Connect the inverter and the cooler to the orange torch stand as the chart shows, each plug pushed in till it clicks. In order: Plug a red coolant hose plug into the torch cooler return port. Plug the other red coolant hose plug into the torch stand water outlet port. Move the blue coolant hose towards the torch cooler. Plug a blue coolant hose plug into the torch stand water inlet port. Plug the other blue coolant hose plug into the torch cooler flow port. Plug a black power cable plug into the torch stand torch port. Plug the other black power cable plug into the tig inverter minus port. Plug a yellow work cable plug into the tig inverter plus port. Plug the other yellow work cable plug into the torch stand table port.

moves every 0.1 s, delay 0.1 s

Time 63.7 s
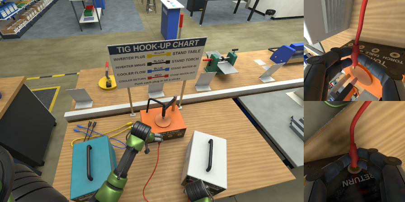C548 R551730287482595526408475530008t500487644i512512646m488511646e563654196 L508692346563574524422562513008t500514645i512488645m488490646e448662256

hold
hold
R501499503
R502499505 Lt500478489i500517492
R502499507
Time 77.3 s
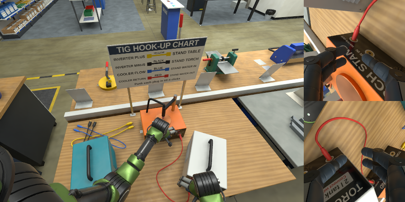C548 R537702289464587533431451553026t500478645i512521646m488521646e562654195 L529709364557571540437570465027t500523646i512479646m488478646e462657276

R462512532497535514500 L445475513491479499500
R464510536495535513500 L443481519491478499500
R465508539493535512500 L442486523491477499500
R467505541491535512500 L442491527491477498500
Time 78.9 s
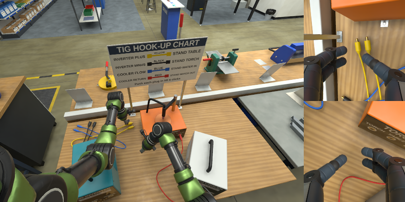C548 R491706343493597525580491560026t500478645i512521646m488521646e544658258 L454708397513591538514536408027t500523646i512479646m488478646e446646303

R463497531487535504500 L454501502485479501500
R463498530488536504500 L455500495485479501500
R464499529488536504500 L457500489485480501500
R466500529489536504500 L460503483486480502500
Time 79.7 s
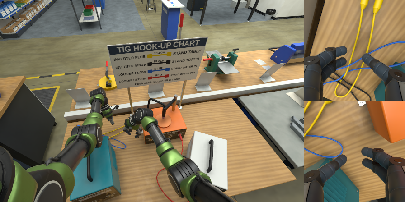C548 R467706363494600498598505480026t500478645i512521646m488521646e529642283 L425712390499600508556508417027t500523646i512479646m488478646e433633317

R488501511496516502500 L489510483496492501500
R494500505498509501500 L496505489
hold
L501499497500499501500
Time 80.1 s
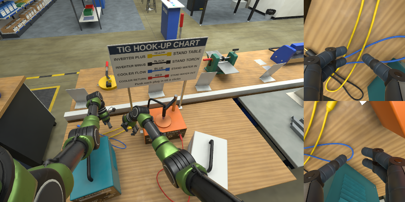C548 R463707368492599494592505462026t500478645i512521646m488521646e524636289 L421715385498600504563504423027t500523646i512479646m488478646e431634316

hold
hold
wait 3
R503499498
L502498497
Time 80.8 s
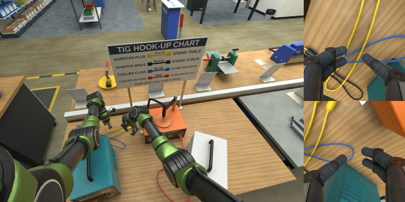C548 R462707368492599494592505461026t500478645i512521646m488521646e524636289 L421715385497600503564505423027t500523646i512479646m488478646e431634315

R503499498
hold
hold
hold
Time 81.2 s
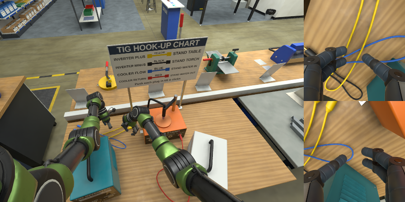C548 R463707368492599494592505461026t500478645i512521646m488521646e524636289 L421715385497600503564505423027t500523646i512479646m488478646e431635315

B500503500
B499513500
B497526499
B496538498
B496545498
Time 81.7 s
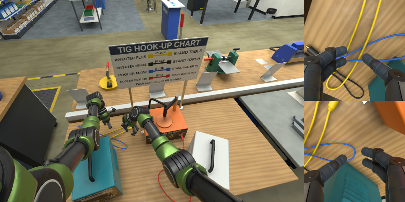C548 R461707368491599494592506461026t500478645i512521646m488521646e521636289 L419715385496600504564505423027t500523646i512479646m488478646e428635315

B496548499
B496545499
B497537499
B498525499
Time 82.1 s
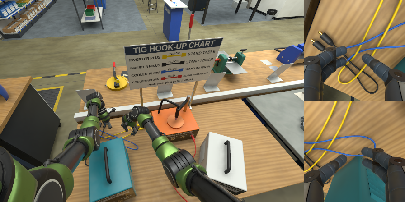C548 R464707368492600494592505461026t500478645i512521646m488521646e526636289 L422716385497600503564504423027t500523646i512479646m488478646e433635315

B499511500
hold
hold
R501498498
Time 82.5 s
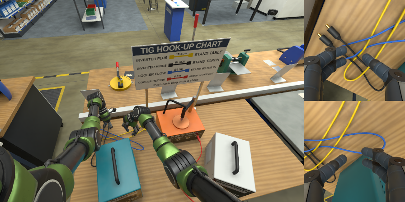C548 R465707367492600494592505461026t500478645i512521646m488521646e527637288 L423715385497600503564505423027t500523646i512479646m488478646e433635314

hold
hold
hold
hold
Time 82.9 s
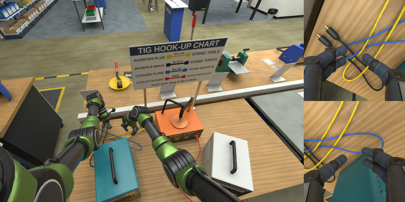C548 R463707368492600494592505461026t500478645i512521646m488521646e524636289 L421715385497600503564505423027t500523646i512479646m488478646e431635315

hold
hold
hold
hold
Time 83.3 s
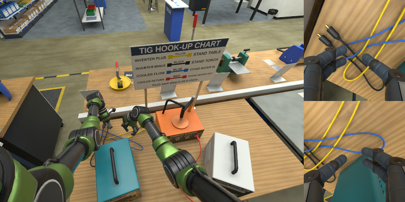C548 R463707368492599494592505461026t500478645i512521646m488521646e525636288 L421715385497600503564505423027t500523646i512479646m488478646e431635315

hold
R502500497 L498502497498499500500
R506501495 L497506494497497501500
R513506490501500499500 L495515486495495503500
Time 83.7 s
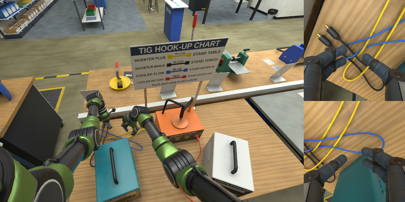C548 R463707368492600494592505461026t500478645i512521646m488521646e524636289 L421716385497600503564504423027t500523646i512479646m488478646e431634315

R520512485501500498500 L494523477495495504500
R528523478502501496500 L495529471498497504500
R532533473503501496500 L497530468504501503500
R533539472504501495500 L499524472510506501500
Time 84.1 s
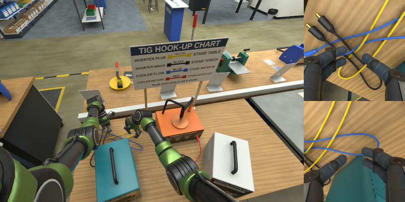C548 R469711363494600495592504461026t500478645i512521646m488521646e528642283 L418723379493600497568503426027t500523646i512479646m488478646e430635314

R530540473504501496500 L500515479514509500500
R523532480503501497500 L500506488514510499500
R516523486502501498500 L500501494511508499500
R508512493
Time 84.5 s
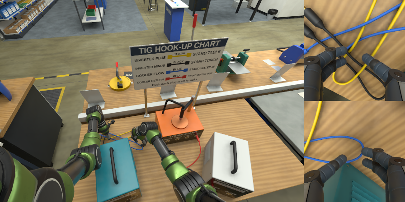C548 R479724355499600499592501460026t500478645i512521646m488521646e534650273 L418730372493599511561513422027t500523646i512479646m488478646e433648299

L501499499503502500500
hold
hold
R501499498
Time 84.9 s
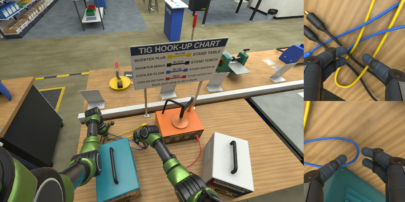C548 R481727354500600500591500460026t500478645i512521646m488521646e535651271 L418730372494598517558517421027t500523646i512479646m488478646e434650295

L501499497
R502501498498500501500 L502501496499501500500
R503502499496501502500 L503503493497502499500
R504506500492502504500 L506507488494504498500
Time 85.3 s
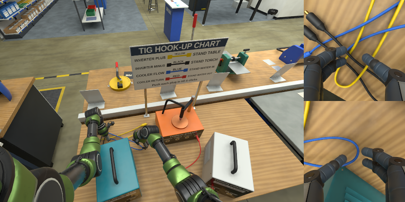C548 R481728354499600499591500460026t500478645i512521646m488521646e535651272 L418730371494598517558517420027t500523646i512479646m488478646e434650296

R505509500488503505500 L508511483491506498500
R506512499485504507500 L510515479490507498500
R506513499485504507500 L510516479490507497500
R505514498487503507500 L508516482492505498500
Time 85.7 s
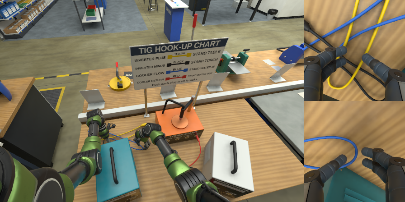C548 R482731353494599487590500457026t500478645i512521646m488521646e535648278 L420733367497600509553509416027t500523646i512479646m488478646e434649297

R503514497490502505500 L506515487494504498500
R501513496494501503500 L503514492
R500512495 L502512496
R500510495 L501509497
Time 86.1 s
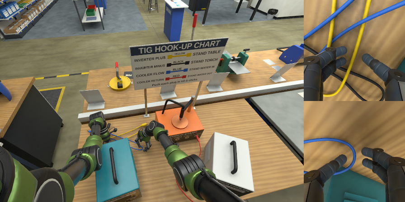C548 R482736352487596474589500454026t500478645i512521646m488521646e533639289 L422740362500600500549500413027t500523646i512479646m488478646e433646301

R501507496 L501506498
hold
hold
hold
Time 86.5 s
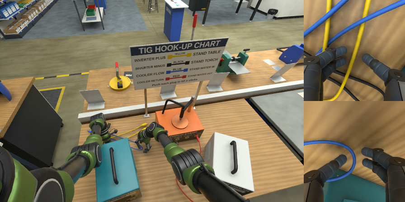C548 R482739352487596474589500454026t500478645i512521646m488521646e532637291 L422742361500600500549500413027t500523646i512479646m488478646e433645302

R501498498t500504500i500497500m500497500 Lt500495500i500504500m500503500
Rt500505500i500496500m500496500 Lm500504500
Rt500505500 Lt500494500i500504500m500504500
Rt500505500i500496500m500496500 Lt500494500i500505500m500504500
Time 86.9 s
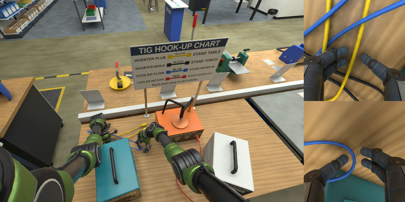C548 R482739352487596474589500454020t500481645i512518646m488519646e532637291 L422742361500600500549500413020t500519646i512482646m488481646e433645302

Rt500505500i500496500m500496500 Lt500494500m500504500
Rt500505500m500496500 Lt500494500i500505500m500504500
Rt500505500i500496500m500496500 Lt500494500i500505500m500504500
Rt500505500i500496500m500496500 Lt500494500i500505500m500504500
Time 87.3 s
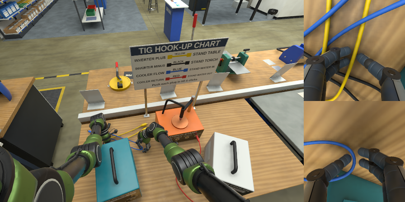C548 R482739352487596474589500454009t500488645i512514646m488514646e532637291 L422742361500600500549500413007t500511646i512487646m488486646e433645303

Rt500505500i500496500m500496500 Lt500494500i500505500m500504500
Rt500505500i500496500m500496500 Lt500493499i500505500m500505500
Rt500506500i500496501m500496501 Lt500497499i500506500m500506500
Rt500506499i500496500m500496500 Li500507499m500507499
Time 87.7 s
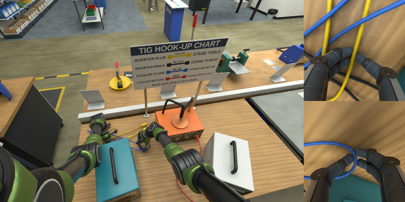C548 R482739352487596474589500454002t500491646i512510647m488511647e532637291 L422742362500600500549500413004t500509647i512489648m488486648e433645303

Rt500507499i500495500m500494500 Lt500495498i500503499m500503499
Rt500502498i500493499m500493499 Lt500481491i500512494m500513494
Rm500493499 Lt500469481i500522488m500522488
Rt500503498i500492499m500497499 Lt500461473i500529483m500529484
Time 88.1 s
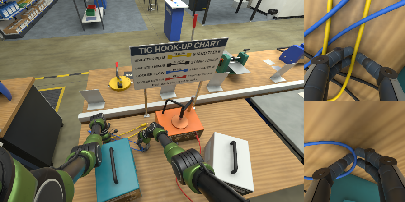C548 R482739352487596474589500454001t500490647i512508648m488509648e532637291 L422742361500600500549500413003t500510647i512490647m488488647e433645303

Ri500493499
Rt500517492i500489494m500488494 Lt500463474
Rt500530483i500479488m500477488
Rt500538473i500471481m500470482
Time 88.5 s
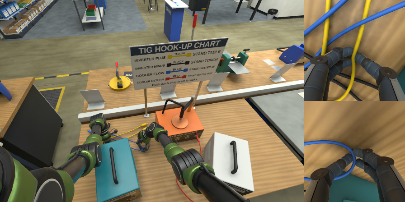C548 R482739352487596474589500454000t500490646i512506647m488507647e532637291 L422742361500600500548500413001t500508646i512490647m488491646e433645303

Rt500537474
Ri500473483
hold
Rt500534476m500473484
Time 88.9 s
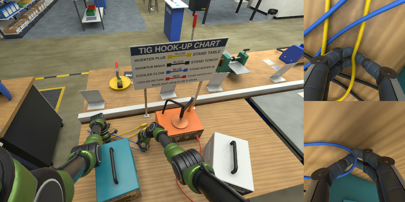C548 R482739352487596474589500454000t500493645i512504646m488504646e532637291 L422742361500600500549500413000t500508646i512490647m488491646e433645303

hold
hold
hold
hold
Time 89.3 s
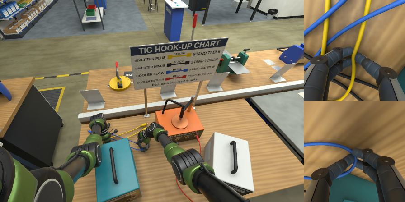C548 R482739352487596474589500454000t500493645i512504646m488504646e532637291 L422742361500600500549500413000t500508646i512490647m488491646e433645302

hold
hold
R502497497
R505496495
R512494492501501500500
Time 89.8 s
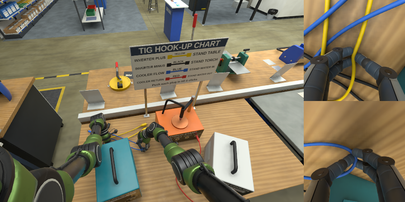C548 R482739352487596474589500454000t500493645i512504646m488504646e533639289 L422743361500600500549500413000t500508646i512490647m488491646e433645302

R519494489502501500500
R526493485504501498500
R530494483505501497500 Lt500464475
R534494481506502496500
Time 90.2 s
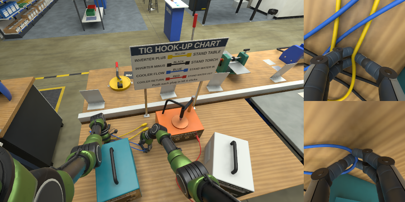C548 R489737348488597477588500453000t500493645i512504646m488503646e539649276 L422743361500600500548500413000t500508646i512490647m488491646e433645302

R535495481507502496500
R536495481508502496500
R536496480508501495500
R537496480508501495500
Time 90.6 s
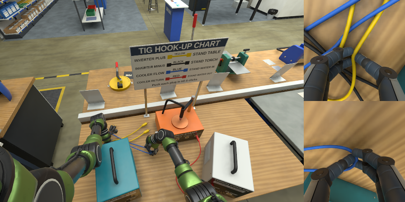C548 R499736344491598485587500451000t500493645i512504646m488503646e544656264 L422742361500600500548500412000t500508646i512491646m488491646e433645303

R537497480508501495500
R536497481508501495500
R533497483507501496500
R526497487505501497500
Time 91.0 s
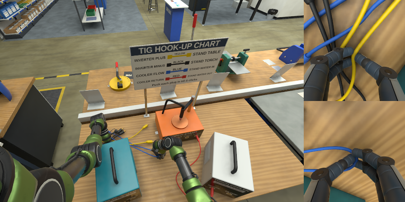C548 R511734338497600494587500450000t500493645i512504646m488503646e550660250 L422742361500600500548500412000t500508646i512491646m488491646e433645303

R518498490504501498500
R511499495
R505500497
hold
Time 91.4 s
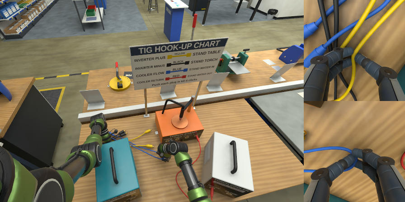C548 R518734334499600500586501449000t500493645i512504646m488503646e553661242 L422743361500600500548500412000t500508646i512491646m488491646e433645303

R501500499
hold
hold
hold
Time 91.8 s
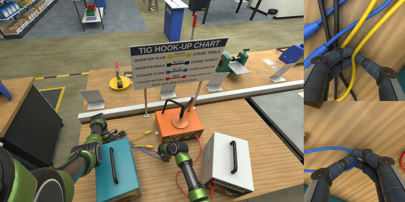C548 R518734334499600500586500449000t500493645i512504646m488503646e553662242 L422743361500600500548500412000t500508646i512491646m488491646e433645303

hold
R504499497
R509497495500501500500
R517495490
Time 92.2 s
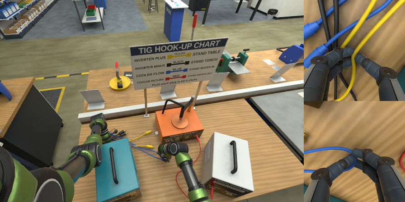C548 R518734334500600500586500449000t500493645i512504646m488503646e553662242 L422743361500600500548500412000t500507646i512491646m488491646e433645303

R524493486500502499500
R529491483500502499500
R531490482500503500500
R532489482
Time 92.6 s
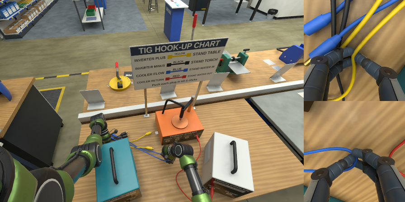C548 R525731330500600500585500447000t500493645i512504646m488503646e554662236 L422743361500600500548500412000t500507646i512491646m488491646e433645303

R533489482500503500500
R533489482
R533490482499503499500
R532490482
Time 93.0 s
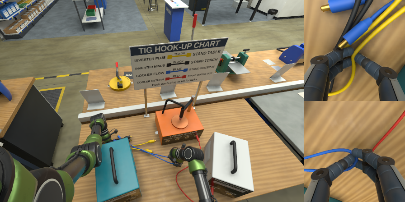C548 R535728325500600500583501444000t500493645i512504646m488503646e555662228 L422742361500600500548500412000t500507646i512491646m488491646e433645303

R530491483499502499500
R524492486500502499500
R517495490
R510497494
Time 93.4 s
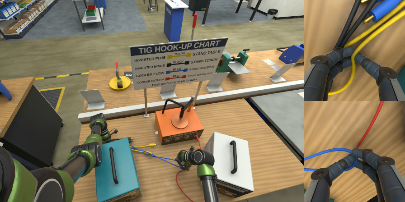C548 R545725319500600500582500442000t500493645i512504646m488503646e554662223 L422742362500600500548500412000t500507646i512491646m488491646e433645303

hold
R502499499500500500500
hold
hold
